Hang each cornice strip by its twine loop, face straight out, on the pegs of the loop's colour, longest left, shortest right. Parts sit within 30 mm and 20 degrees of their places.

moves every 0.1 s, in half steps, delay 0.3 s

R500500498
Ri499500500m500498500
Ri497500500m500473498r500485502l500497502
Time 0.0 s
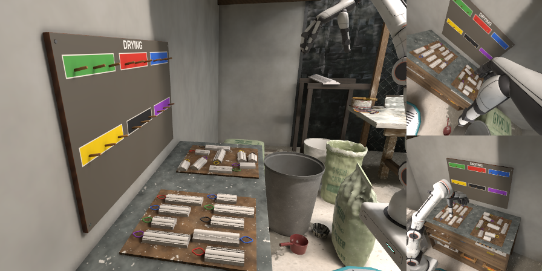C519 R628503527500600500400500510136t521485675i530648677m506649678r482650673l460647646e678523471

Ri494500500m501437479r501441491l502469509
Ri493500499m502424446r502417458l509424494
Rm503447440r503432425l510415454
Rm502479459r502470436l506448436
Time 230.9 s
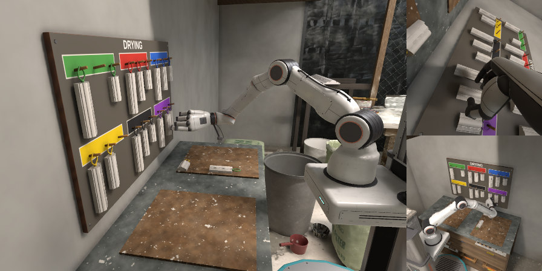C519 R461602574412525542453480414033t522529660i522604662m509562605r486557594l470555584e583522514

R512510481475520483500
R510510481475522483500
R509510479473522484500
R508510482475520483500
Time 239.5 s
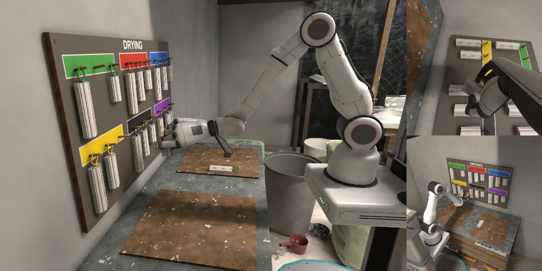C519 R458593482419541542445473421025t524535655i524598657m509564589r486561580l469559572e589491466

R467486455525476519500
R466490461523476517500
R465492467523476517500
R467494473525478519500
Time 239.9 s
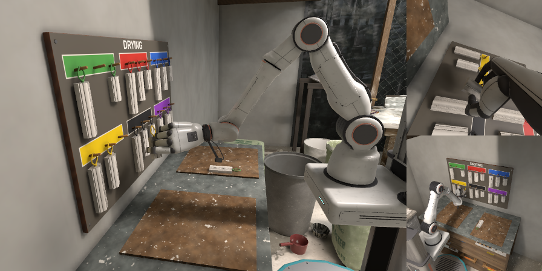C519 R450589470409523534462482409025t524535655i524598657m509564589r486561580l469559572e582495466

R469494481523478517500
R466496488518482514500
R468496495513486509500
R481498498507492504500
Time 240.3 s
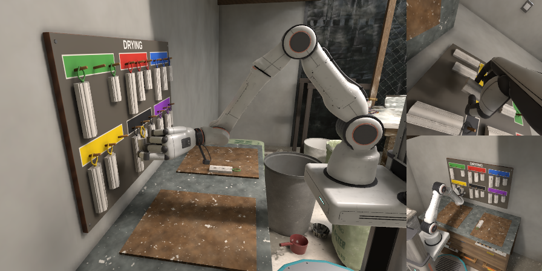C519 R442587462402505521479496402025t524535655i524598657m509564589r486561580l469559572e575500468

hold
hold
hold
hold
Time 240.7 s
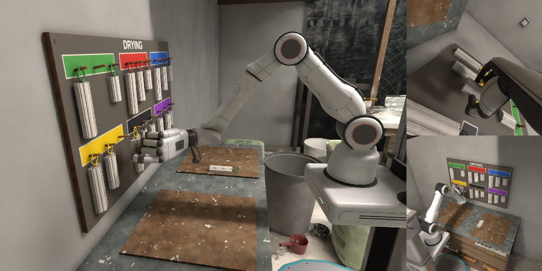C519 R437587461401500514486502401025t524535655i524598657m509564589r486561580l469559572e571504469

hold
hold
R500498502
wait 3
R493504504
R481512509
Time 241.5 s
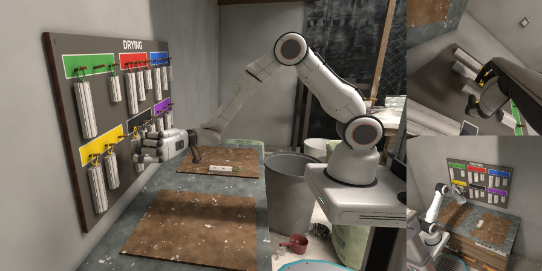C519 R436587462401500514486501401025t524535655i524598657m509564589r486561580l469559572e571504469

R472514511
R469510509
R469508507
R472512505
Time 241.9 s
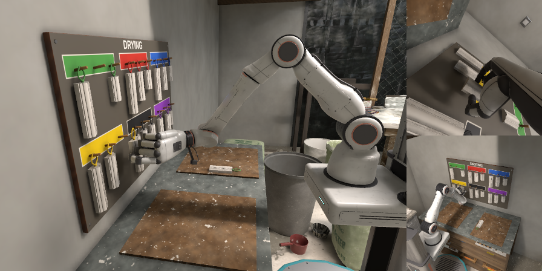C519 R432589463401500515485501401025t524535655i524598657m509564589r486561580l469559572e568507470

R481516505
R490518502
R499512502
hold
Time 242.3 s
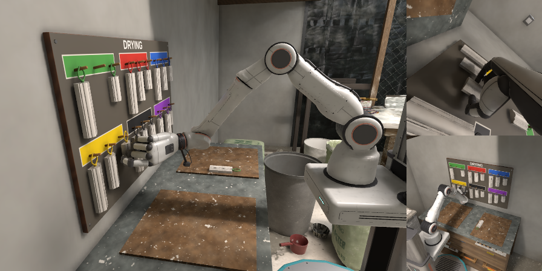C519 R426592464401500514486501401025t524535655i524598657m509564589r486561580l469559572e563512471

R502498501498500500500
Rt503509498i501489496
hold
Rt502507498i501492497
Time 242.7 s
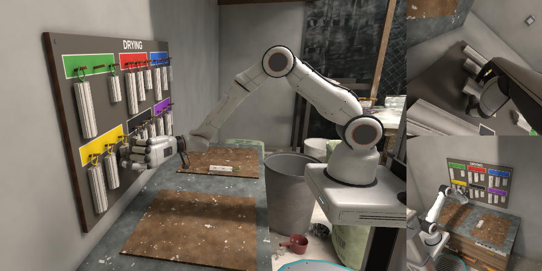C519 R425594464401500514486501401025t522535655i524599657m509564589r486561580l469559572e562514471

Rt501502499i501497499
Rt500499500i500501500
Rt500499500i500501500
Rt500499500i500502500
Rt500498501i500502500
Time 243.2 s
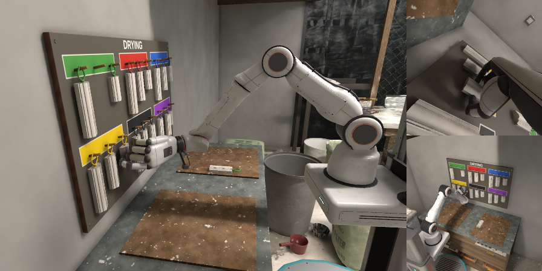C519 R425594464401500514486501401026t522534655i524599657m509564589r486561580l469559572e562514471

Rt499497502i499502501
Rt499498502
R504498499t500499500m500498506r500498506l500500503
Rm500499508r500498505l500499505
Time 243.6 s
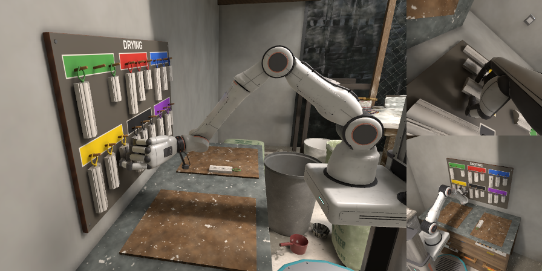C519 R425594464401500514486501401030t522532656i524602657m509564589r486561580l469559572e562514471

R506498501t501500499m500500508r500496506l502496506
Rm500500508r500498508l501497507
Rm500499507l500500504
Rm500499506r500501505l500501504
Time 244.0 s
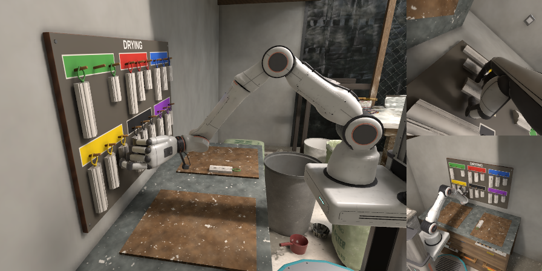C519 R426594464401500514486501401031t522531656i523603658m509563596r486559585l469558576e562513471

Rl501500502
R504498499t499499503i499501504r500500502
R520498499l500499501
R539498501499500496500t500499502l500499501
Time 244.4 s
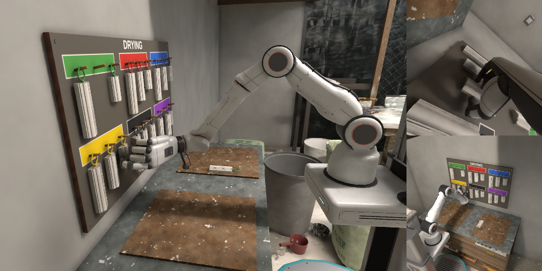C519 R426594464401500514486501401031t522531656i523603658m509562604r486557592l469557583e563513472

R562500510497500488500t500499502
R576502519497500480500
R584504531495500472500
R582506542494502466500
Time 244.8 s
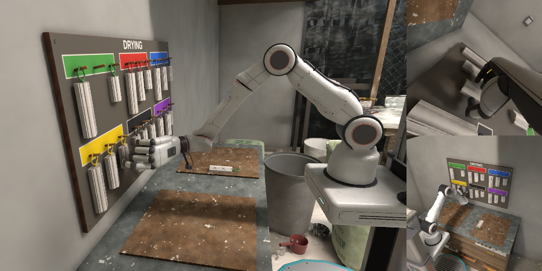C519 R432594465401502514486500401032t522529659i522604662m509562605r486557594l469555584e567509472

R577510547493502463500
R570514551493502461500
R564516555493502461500
R563518557493502463500
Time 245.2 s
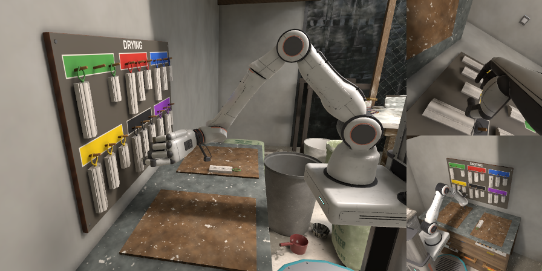C519 R449597472404523514485500401033t522529661i522604662m509562605r486557594l470555584e579498474

R561518559493502463500
R562522563493502461500
R561522566493502461500
R561526568493502461500
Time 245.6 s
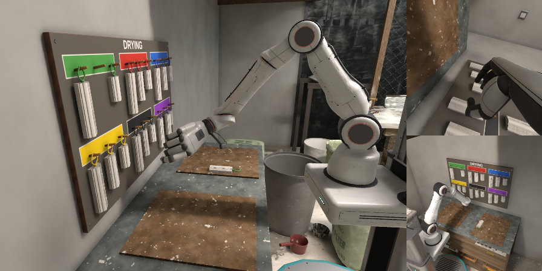C519 R464603483414548513484500401033t522529661i522604662m509562605r486557594l470555584e587494477

R562528570493502461500
R560528572495502462500
R560528572495502462500
R563530575495502460500
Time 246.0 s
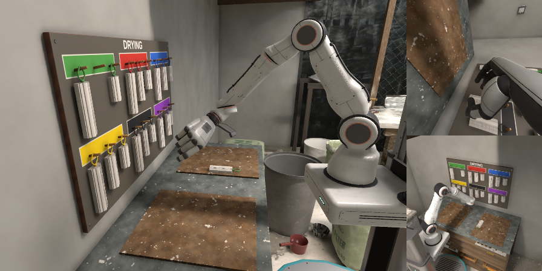C519 R477609497430571511484499401033t522529661i522604662m509562605r486557594l470555584e590494482

R561530576493502463500
R559532576493502463500
R561532576496502464500
R561532576496502464500
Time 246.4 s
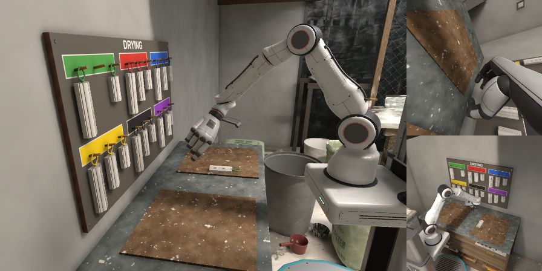C519 R492617513452587507483499402033t522529661i522604662m509562605r486557594l470555584e588499491

R561534576496502464500
R558538572496500466500
R556540569497500470500
R547540559498502474500
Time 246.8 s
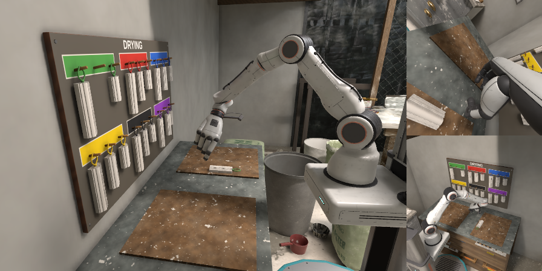C519 R506624529476597503481498402033t522529661i522604662m509562605r486557594l470555584e584508501

R533538542499502480500
R520534522501500487500
R511520510
hold
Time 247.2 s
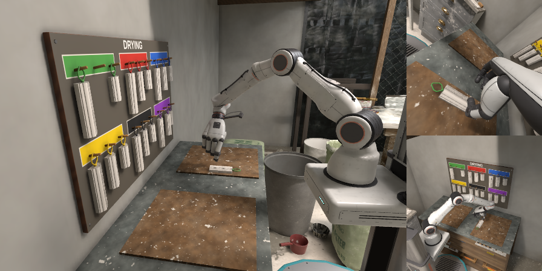C519 R517633543496600499480498402033t522529661i522604662m509562605r486557594l470555584e581520511

hold
hold
hold
hold
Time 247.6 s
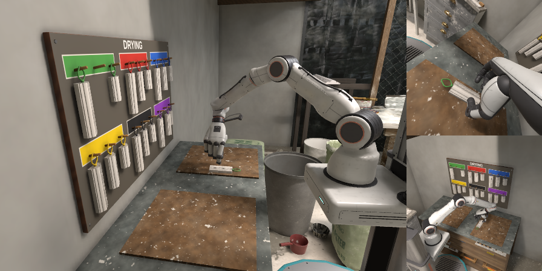C519 R519637545500600500480500402033t522529661i522604662m509562605r486557594l470555584e580522512

R501498496
hold
hold
hold
R511510502
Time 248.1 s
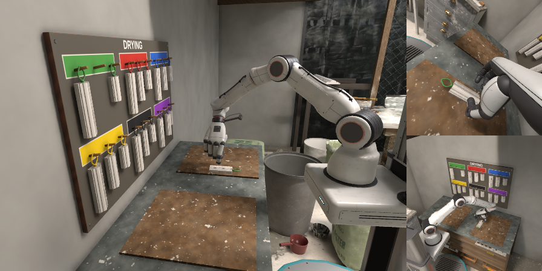C519 R519637545500600500480500402033t522529661i522604662m509562605r486557594l470555584e580522511

R519524502
R517538502498498500500
R508544500
R506544499
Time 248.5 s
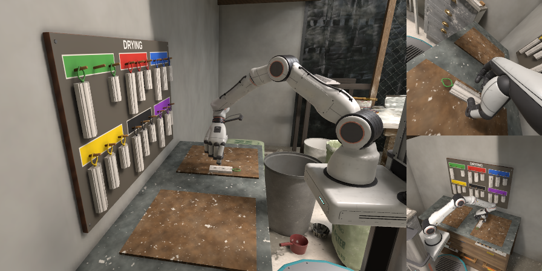C519 R521640545500600500480500402033t522529661i522604662m509562605r486557594l470555584e580523512

R504534499
R502516500
hold
R501498498
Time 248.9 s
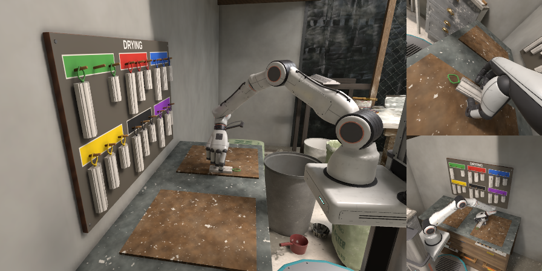C519 R522649545500600499481499402033t522529661i522604662m509562605r486557594l470555584e579528515

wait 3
R501500498
hold
hold
R501502498t501503495i501498495
Rt502509494i502492494
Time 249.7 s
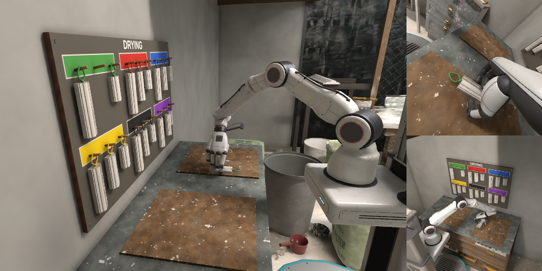C519 R522650545500600499481499402033t522529660i522604662m509562605r486557594l470555584e579528515

R502504500t502512495i502489496
R502502500t500500501i500500501r500500499
R502502500t500502501i500498501m500500496r500500496l501501497
R501504498t500506500i501494499l501501496
Rm500500495r500500496
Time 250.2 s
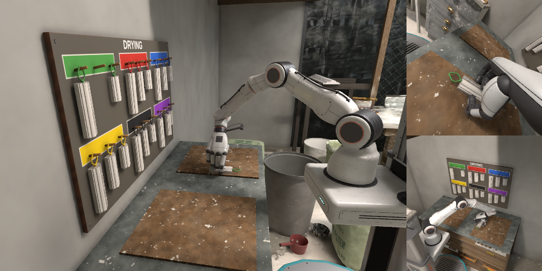C519 R522651545500600499481499402025t523535656i524599657m509562605r486557594l470555584e579529515

Rt501507498i501493497m500500495r500500496l501501496
Rr500500496
Rt501509495i501491495m500500496r500501496l501501497
R501496498m500500496r500501496l500501497
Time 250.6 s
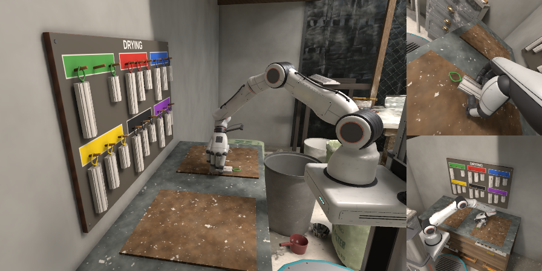C519 R522651545500600499481499402025t523534657i524599658m509562600r486557589l470556580e578529515

R499478496m500500496r500501496l500501497
R494456493498502500500i501492497m500500496r499501496l500501497
R488436486490510502500m500501496l500501497
R485426481482518504500t501509498r499502498
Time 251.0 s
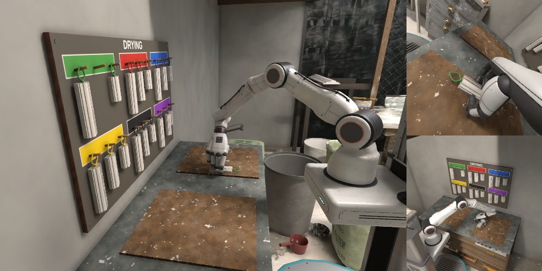C519 R522651545500600499481499402025t523535655i524598656m509562594r486558584l470558576e579528515

R484428477476524504500
R484434475472528505500
R481440474472528505500m500501499r500502499
R479436472470528505500
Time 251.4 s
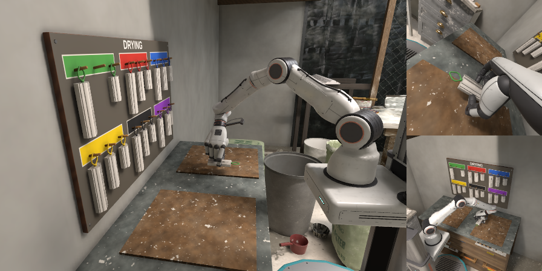C519 R519637542497600491473491404025t523535655i524598656m509563590r486559581l469559573e582523513

R478436466470526505500
R477436462470528505500
R474432459472528505500
R473432457472528505500
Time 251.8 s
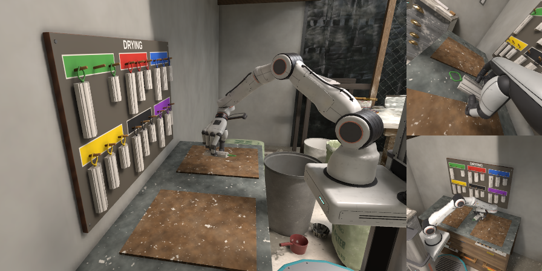C519 R514624535491596472454471416026t523535655i524598656m509564589r486561580l469559572e585519513

R471434456470526505500
R470434454471526507500
R468434450471528507500
R465432449472528505500
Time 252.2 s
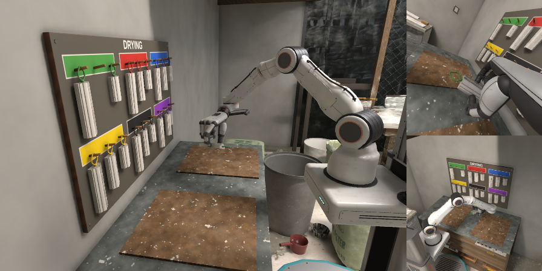C519 R507609525480588457440455434026t523535655i524598656m509564589r486561580l469559572e589512509

R465434447472528505500
R465436447473528507500
R466438444473526507500
R463436441473526507500
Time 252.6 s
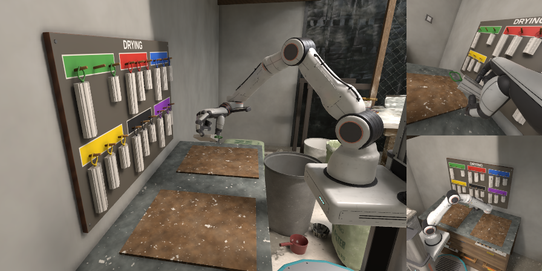C519 R499594514467577445431441459026t523535655i524598656m509564589r486561580l469559572e592503502

R461438441473528507500
R461442441472528505500
R461444441472526505500
R461444439473526507500
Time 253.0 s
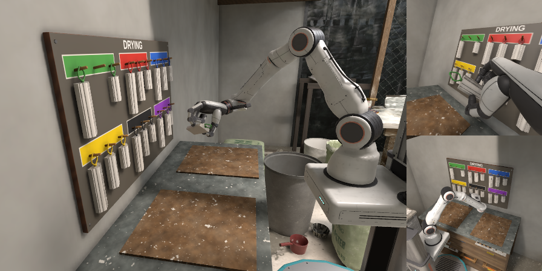C519 R490580502453564439427433486026t523535655i524598656m509564589r486561580l469559572e595495491

R461446439473528507500
R459448440475528506500
R458448438475528506500
R458452438475528506500
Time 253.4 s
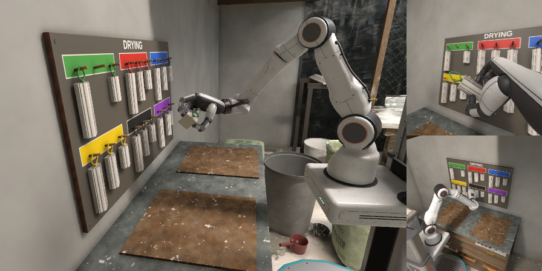C519 R480567489438549438430431515026t523535655i524598656m509564589r486561580l469559572e599489480

R459454440473528507500
R459456440473528507500
R459458442475528506500
R460462444474528504500
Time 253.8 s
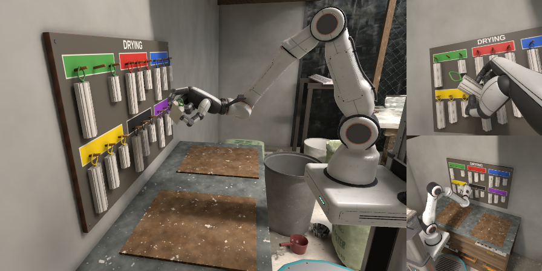C519 R470556476425535444438434543026t523535655i524598656m509564589r486561580l469559572e602485468

R458462444474528504500
R458464446475528506500
R459468448475528506500
R461472450475528506500
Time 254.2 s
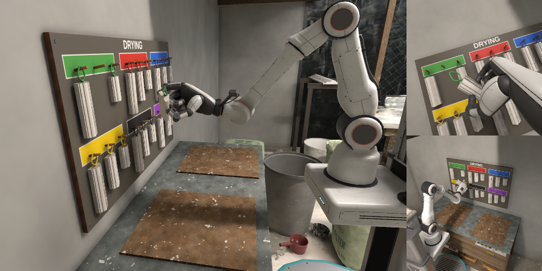C519 R461547464413522455451444567026t523535655i524598656m509564589r486561580l469559572e604484459

R462472452475528506500
R463474455475528506500
R464478459474526504500
R464480463472526505500
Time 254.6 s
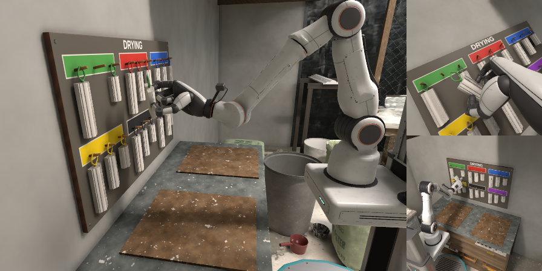C519 R452540454405511471469457585026t523535655i524598656m509564589r486561580l469559572e599485452

R467480467473528507500
R470484468474528504500
R471488472474528504500
R470488478475528506500
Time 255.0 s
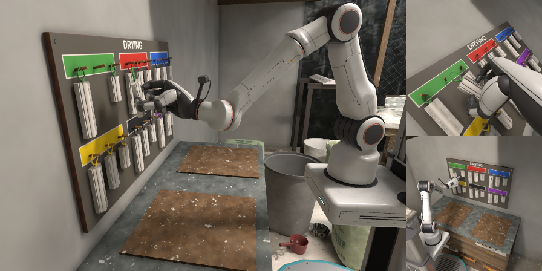C519 R443536446401504489488475596026t523535655i524598656m509564589r486561580l469559572e592489444

R468492485479522505500
R469492489482516504500
R483494496490508502500
hold
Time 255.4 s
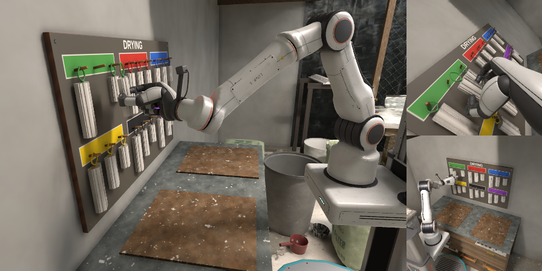C519 R436533441400500509509494599026t523535655i524598656m509564589r486561580l469559572e582496436

hold
hold
hold
hold
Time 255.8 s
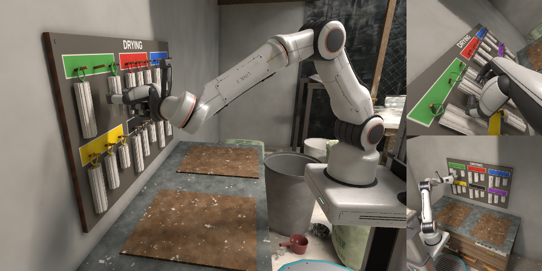C519 R432533440401500514514501599026t523535655i524598656m509564589r486561580l469559572e579499434

R503498505
R504498507
hold
hold
hold
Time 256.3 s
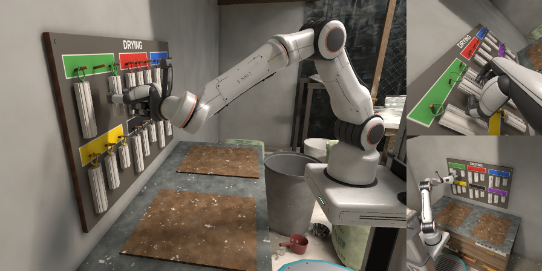C519 R433533440401500514514500599026t523535655i524598656m509564589r486561580l469559572e579498434

R493490504
R481484505498500499500
R471486507496500499500
R469492507496500501500
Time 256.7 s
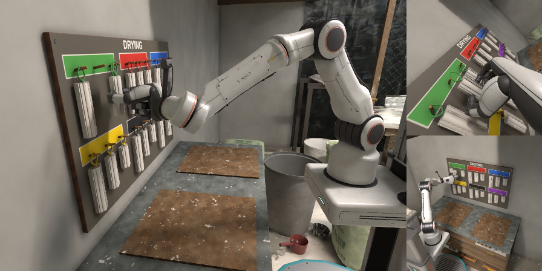C519 R432532441401500514514500599026t523535655i524598656m509564589r486561580l469559572e579499434

R469500507496500501500
R473506508
R483516508
R493520506
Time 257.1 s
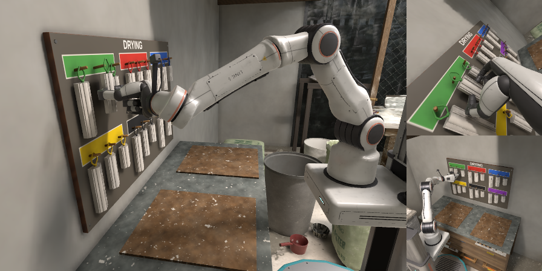C519 R424531442401500514514503599026t523535655i524598656m509564589r486561580l469559572e575502434

R499512502
hold
hold
Rt501507499i501494498
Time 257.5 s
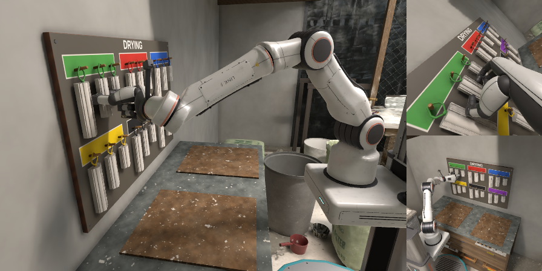C519 R421535442401500514514503599026t523535655i524598656m509564589r486561580l469559572e572505434

Rt500502499i500498499
R505498503t500499500i500501500
Rt500499500i500501500
Rt500499500i500502500
Rt500498501i499502502
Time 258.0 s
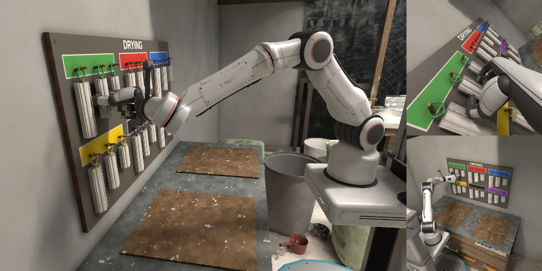C519 R422535442401500514514503599027t522533655i524599656m509564589r486561580l469559572e572505434

Rt500498501i499502502
Rt500498501m500500501r500500501l500500501
Rt500499501m500499507r500498506l501497504
R504496501m500499508r500498505l501497507
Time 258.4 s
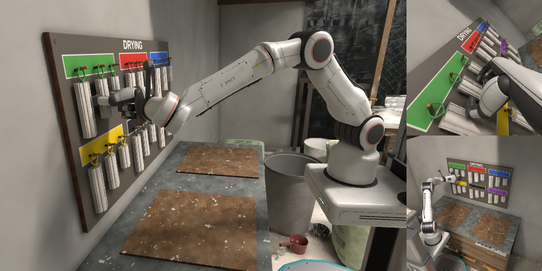C519 R422535443401500514514503599031t522531656i523602658m509564589r486561580l469559572e572505434

Rm500500508r500498509l500498505
R504498501t501501500m500499508l500499503
Rm500499507r500499507l501500502
Rm500499505r500500503l501500502
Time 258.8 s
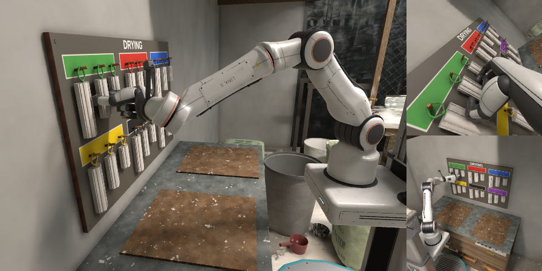C519 R422534442401500514514503599031t522530657i523602658m509563597r486559587l469556579e572505434

Rr500499502l501500502
R507498502m500500502l500500503
R520498499
R536496496l500500503
